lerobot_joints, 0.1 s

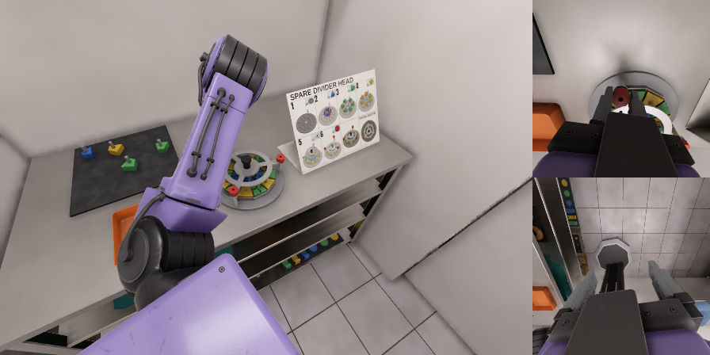R joints 151 45 66 107 -3 -123 99, 388 -170 385, 0 0 -100, 0 -100 0, 94. L joints 128 23 -55 82 56 -65 11, 370 660 96, 0 0 -100, 94 -35 0, 31. Torso joints 734. Base. Head 52 48. Camera 99 62 629, 41 53 -74, 79 -62 0
{"right_j1.pos": 150.7, "right_j2.pos": 45.0, "right_j3.pos": 65.6, "right_j4.pos": 107.2, "right_j5.pos": -2.6, "right_j6.pos": -123.1, "right_j7.pos": 99.2, "right_grip.pos": 100, "left_j1.pos": 127.6, "left_j2.pos": 23.0, "left_j3.pos": -55.3, "left_j4.pos": 81.9, "left_j5.pos": 56.1, "left_j6.pos": -65.3, "left_j7.pos": 11.3, "left_grip.pos": 33, "t1.pos": 734.5, "forward.pos": 0.0, "left.pos": 0.0, "turn_left.pos": 0.0, "pan.pos": 51.9, "tilt.pos": 48.0}

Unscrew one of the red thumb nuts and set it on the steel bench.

{"right_j1.pos": 150.8, "right_j2.pos": 45.0, "right_j3.pos": 65.6, "right_j4.pos": 107.0, "right_j5.pos": -2.3, "right_j6.pos": -123.3, "right_j7.pos": 99.2, "right_grip.pos": 100, "left_j1.pos": 124.1, "left_j2.pos": 20.9, "left_j3.pos": -58.1, "left_j4.pos": 81.6, "left_j5.pos": 62.9, "left_j6.pos": -68.5, "left_j7.pos": 46.5, "left_grip.pos": 0, "t1.pos": 733.1, "forward.pos": 0.0, "left.pos": 0.0, "turn_left.pos": 0.0, "pan.pos": 51.9, "tilt.pos": 48.0}
